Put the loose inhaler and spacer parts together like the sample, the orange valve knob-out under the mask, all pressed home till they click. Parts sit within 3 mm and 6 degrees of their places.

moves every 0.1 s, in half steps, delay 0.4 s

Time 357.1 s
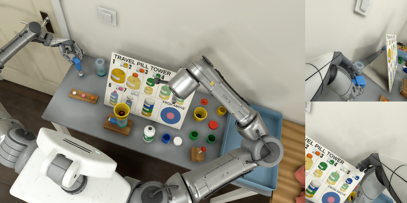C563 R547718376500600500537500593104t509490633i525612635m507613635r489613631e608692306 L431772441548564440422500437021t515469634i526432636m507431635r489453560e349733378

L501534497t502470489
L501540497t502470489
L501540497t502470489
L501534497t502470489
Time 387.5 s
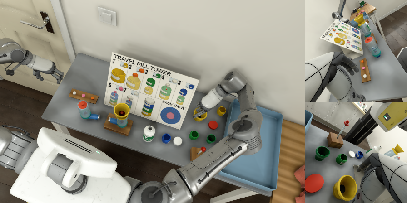C563 R592786384491599511421499438062t510498634i516604635m507547580r489544571e601703320 L405768409500600500400500499062t512489634i526411635m507410635r489457571e328686348

Rt499495500i506506500m498518539
Rt499493499i507506499m499542549
Ri506504500m501554536
Rm502546514
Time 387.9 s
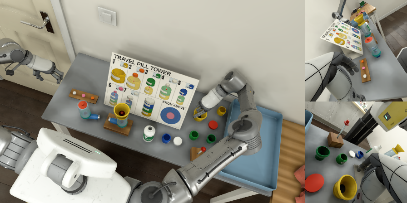C563 R592786384491599511421500438062t510497634i517605635m507547582r489544571e601703320 L405768409500600500400500499062t512489634i526411635m507410635r489457571e328687348

Rm501527502
hold
Rt500501501i500499501m500501500
R500502496t501506501i500494501m500495500
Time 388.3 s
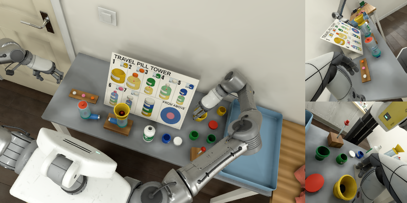C563 R592786384491599511421500438097t509491633i525612635m506595635r489544571e601703320 L405768408500600500400500499062t512489634i526411635m507410635r489457571e328687348

R499506498t501506501i500494501
R499510498t500503501i501498500m500495500
R499512498i501504498m500495500e493506510
R501516497m500495500
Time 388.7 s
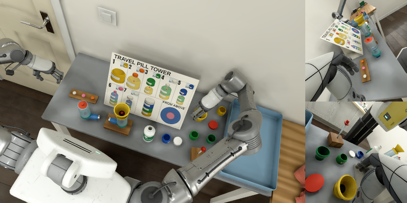C563 R592786384491599511421500438104t509490633i525612635m507611635r489544571e601703320 L405768408500600500400500499062t512489634i526411635m507410635r489457571e328687348

R499518498t500499499i500505498m500495500
R499522498t499495499i500509498m500495500
R499522498m500495500
R501522497m500495500
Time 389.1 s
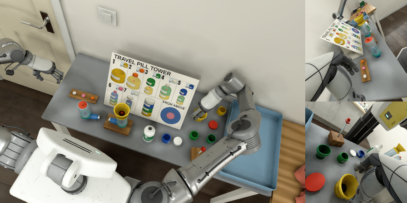C563 R592788384491599511421500438092t509495635i525603638m507604635r489544571e601704321 L405767409500600500400500499062t512489634i526411635m507410635r489457571e328686348

R501520497m500495500
R499518498m500495500
R499516498m500495500
R499514498m500495500
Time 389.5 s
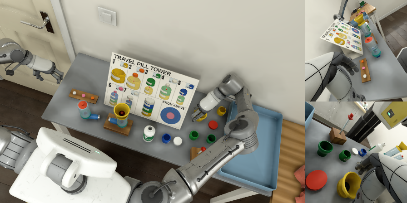C563 R592793384491599511421500438096t509491633i525609636m507598635r489544571e600707322 L405768409500600500400500499062t512489634i526411635m507410635r489457571e327686348

R500512496m500495500
R500508496m500495500
R501506497m500495500
Rm500495500
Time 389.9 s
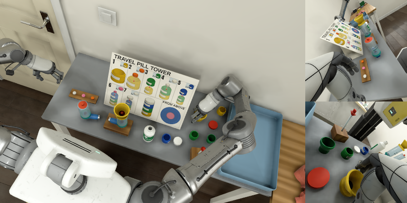C563 R592797384491599511421500438094t509490633i525610636m506591635r489544571e599710323 L405768408500600500400500499062t512489634i526411635m507410635r489457571e328686348

Rm500495500
R498500496m500495500
Rm500495500
Rm500495500
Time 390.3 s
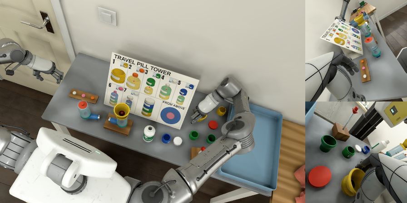C563 R592799384491599511421500438091t509490633i525610636m506585635r489544571e599712323 L405768408500600500400500499062t512489634i526411635m507410635r489457571e328686348

Rm500495500
Rm500495500
Rm500495500
Rm500495500
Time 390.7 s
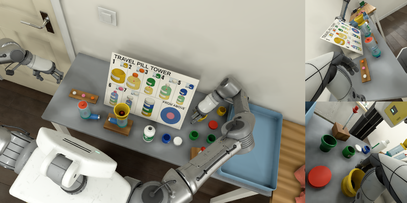C563 R592800384491599511421500438088t509490633i525610636m506578635r489544571e599712323 L405768408500600500400500499062t512489634i526411635m507410635r489457571e327686348

Rm500495500
Rm500495500
Rm500494499
Rm500494499
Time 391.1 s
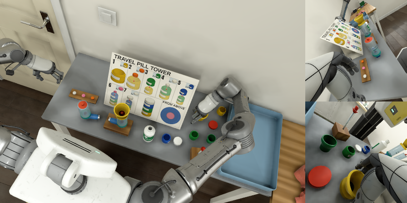C563 R592800384491599511421500438085t509490633i525610636m506573636r489544571e599712323 L405768409500600500400500499062t512489634i526411635m507410635r489457571e327686348

Rm500495500
Rt501513503i500498501m500497499
Rt501528504i500491502m500492496r500500497
Rt501541502i499484503m499486492
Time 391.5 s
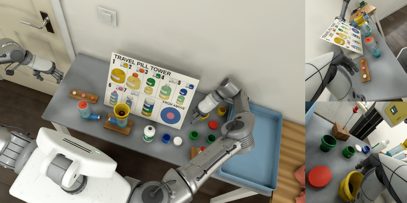C563 R592800384491599511421500438082t509490633i525610636m506566635r489544571e599712323 L405768408500600500400500499062t512489634i526411635m507410635r489457571e327686348

Rt500534500i499486502m499481489r500500497
Rt499527498i499490501m499475487r500500497
Rt498514499i500497500m500481492r500500498
Rt499501500i500503500m501494498r500500501
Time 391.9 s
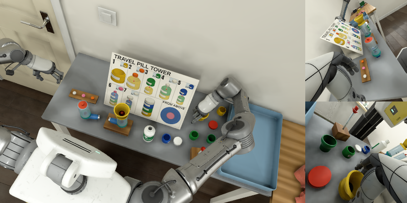C563 R592799384491599511421500438068t510501635i525603637m507568636r489544569e599712323 L405768408500600500400500499062t512489634i526411635m507410635r489457571e327686348

Rt499496501i501506500m501500500
Rt499497501i500506500
Rt500499501m500500499
Rt500500501i500502500m500500499
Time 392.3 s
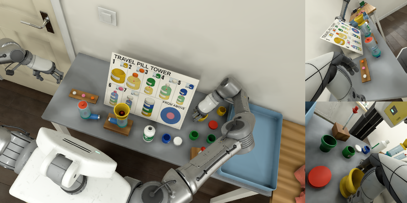C563 R592799384491599511421500438052t512512635i524592639m505569637r489544566e599712323 L405768408500600500400500499062t512489634i526411635m507410635r489457571e327686348

Rt500499500m500502499
Rt499492499i501506499m500505499r500500501
Rt498488497i501509498m501507498r500500502
Rt498487497i501509498m501509499r500500503
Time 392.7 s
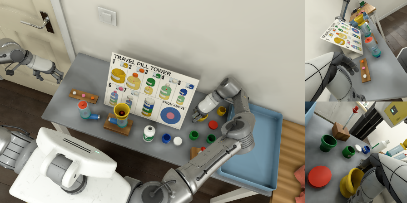C563 R592800384491599511421500438063t511506636i524598639m506572637r489544568e599712323 L405768409500600500400500499062t512489634i526411635m507410635r489457571e327686348

Rt499493498i500507498m501509499
Ri500504499m500509500
Rt500501500m500509500
Rt500502500m500509500
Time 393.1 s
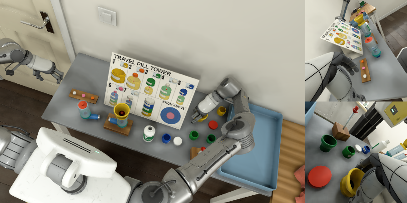C563 R592800384491599511421500438081t510496635i525606637m506579635r489544570e599712323 L405768408500600500400500499062t512489634i526411635m507410635r489457571e327686348

Ri500499500m500510500
R501498497t500498500i500501500m500514500
Rm500516500
R503498497t500498500m500513500
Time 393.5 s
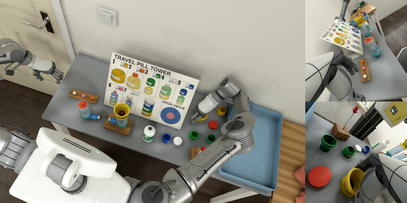C563 R592800384491599511421500438093t509492633i526611635m507591635r489544571e599712323 L405768408500600500400500499062t512489634i526411635m507410635r489457571e327686348

Rt500499500i500501500
R503498497m500502500
hold
R503496497
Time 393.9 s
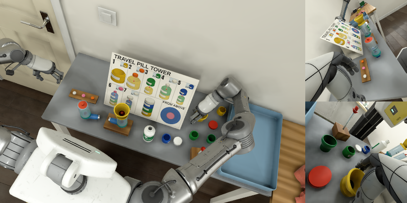C563 R592800384491599511421500438104t509491633i526612635m507609635r489544571e599712323 L405768408500600500400500499062t512489634i526411635m507410635r489457571e327686348

R503496497501500497500
hold
R501498497500500500500
hold
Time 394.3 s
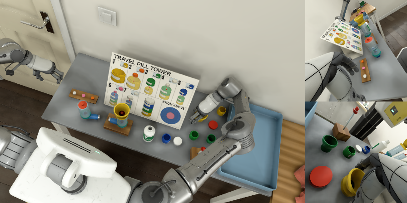C563 R593799384491599511421500438104t509490633i526612635m507613635r489544571e599712323 L405768408500600500400500499062t512489634i526411635m507410635r489457571e327686348

hold
hold
hold
hold
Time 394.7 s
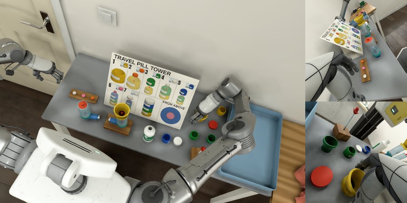C563 R593799384492599511421501438104t509490633i526611635m507613635r489544571e599711323 L405768408500600500400500499062t512489634i526411635m507410635r489457571e327686348

R498500496
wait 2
Rt500502501
Rt501506501i500497500m500496500
Rt501509501i500494500m500493500
Rt502510500i500492500m500490500
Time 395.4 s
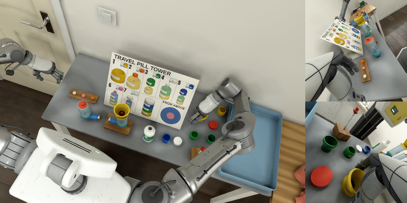C563 R593799384492599511421500438104t509490633i526611635m507613635r489544571e599712323 L405768408500600500400500499062t512489634i526411635m507410635r489457571e327686348

Ri500493499m500495500
Ri500499499m500495500
Rt500497499i500498500m500496500
Rt500500499m500497500
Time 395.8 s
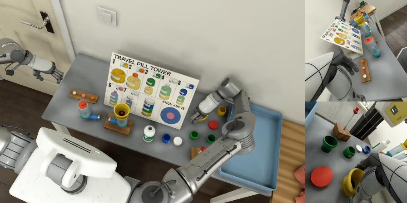C563 R593799384492599511421500438094t510496634i525605637m507607635r489544571e599712323 L405768408500600500400500499062t512489634i526411635m507410635r489457571e327686348

Rt500506500i500497500
Rt500501500i500499500
Rt500499500
hold
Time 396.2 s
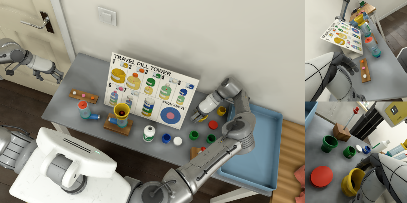C563 R593799384492599511421500438083t510501634i525600636m507600635r489544571e599712323 L405768408500600500400500499062t512489634i526411635m507410635r489457571e327686348

hold
Rt500503500i500499500m500498500
Rt501506500i500496500m500495500
Rt501506500m500495500
Rt501506500i500496500m500495500
Rt501505501i500496500m500495500
Rt501505501i500496500m500495500
Rt501504500i500496500m500495500
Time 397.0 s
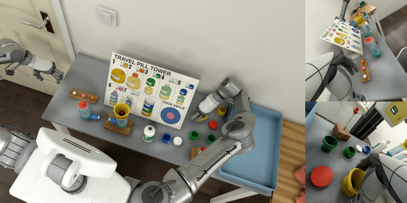C563 R593799384492599511421500438077t511505634i525598636m507598635r489544571e599712323 L405768408500600500400500499062t512489634i526411635m507410635r489457571e327686348

Ri500496500m500495500
Rt501503500i500496500m500495500
Rt501504500i500495500m500495500
Ri500495500m500495500
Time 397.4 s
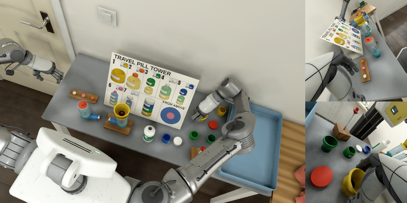C563 R593799384492599511421500438064t512512634i525592636m507591635r489544571e599712323 L405768408500600500400500499062t512489634i526411635m507410635r489457571e327686348

Rt501504500i500495500m500495500
Rt501504500i500495500m500495500
Rt500499500i500499500m500495500
Rt500507499i500497499m500497499
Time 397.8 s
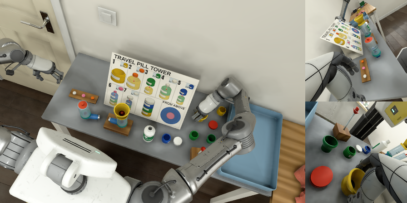C563 R593799384492599511421500438054t513516634i525587636m507585635r489544571e599712323 L405768408500600500400500499062t512489634i526411635m507410635r489457571e327686348

Rt502521496i499490498m500491497r500500497
Rt503534491i499484497m500486495
Rt503533491i499484497m500483494r500500497
Rt502531491i498482496m499481493r500500497
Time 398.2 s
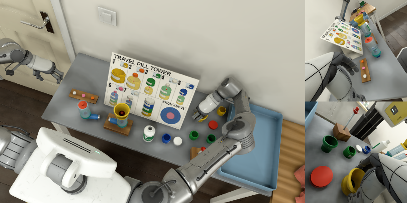C563 R593799384492599511421500438048t513518634i525583636m506580636r489544571e599712323 L405768408500600500400500499062t512489634i526411635m507410635r489457571e327686348

Rt502530492i498482497r500500497
Rt502530492r500500497
Rt502530492i498483497m500482494r500501497
Rt502530492r500501497
